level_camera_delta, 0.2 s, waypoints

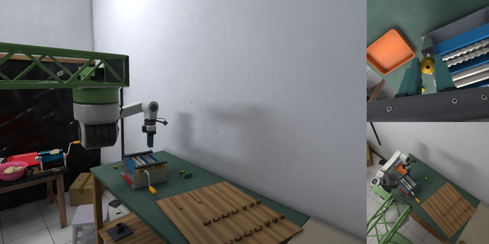R -181 410 1248, 0 100 0, 33 0 -94, 24. Base. Camera 569, 1 21 98, 100 -4 0

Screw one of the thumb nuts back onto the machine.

R504505499500491500476 B500500500
